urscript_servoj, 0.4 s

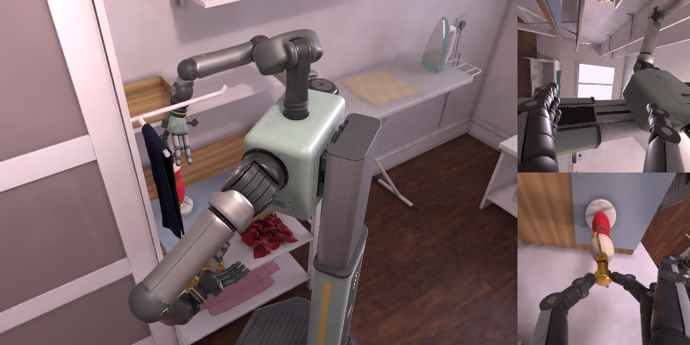R joints 98 37 -95 101 -65 9 -6, 570 -74 1026, 11 37 -92, -95 31 1, 21, tips 0 -21 145, 23 87 141, 0 18 146, -23 79 145. L joints 40 57 -114 92 0 81 -155, 196 140 865, -32 -90 30, 19 25 95, 126, tips 0 76 145, 23 -74 147, 0 -74 147, -23 -74 147. Torso joints 766. Base. Camera -319 948 2004, 35 -69 -63, -90 -44 -2
servoj([1.7055, 0.6521, -1.6617, 1.7553, -1.1393, 0.1611, -0.1017]) # right
rq_move(213) # right
set_thumb([0.000, -0.021, 0.145]) # right
set_index([0.023, 0.087, 0.141]) # right
set_middle([0.000, 0.018, 0.146]) # right
set_ring([-0.023, 0.079, 0.145]) # right
servoj([0.6938, 0.9910, -1.9875, 1.5995, -0.0052, 1.4063, -2.7134]) # left
rq_move(0) # left
set_thumb([0.000, 0.076, 0.145]) # left
set_index([0.023, -0.074, 0.147]) # left
set_middle([0.000, -0.074, 0.147]) # left
set_ring([-0.023, -0.074, 0.147]) # left
set_torso([0.766])
set_base([0.000, 0.000, 0.0000])

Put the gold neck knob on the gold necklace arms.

servoj([1.8244, 0.4434, -1.7915, 1.6189, -1.2732, 0.2376, -0.0506]) # right
rq_move(243) # right
set_thumb([0.000, -0.011, 0.141]) # right
set_index([0.023, 0.089, 0.140]) # right
set_middle([0.000, 0.005, 0.142]) # right
set_ring([-0.023, 0.078, 0.145]) # right
servoj([0.6928, 0.9898, -1.9877, 1.5971, -0.0047, 1.4073, -2.7140]) # left
set_base([0.000, 0.000, -0.0002])
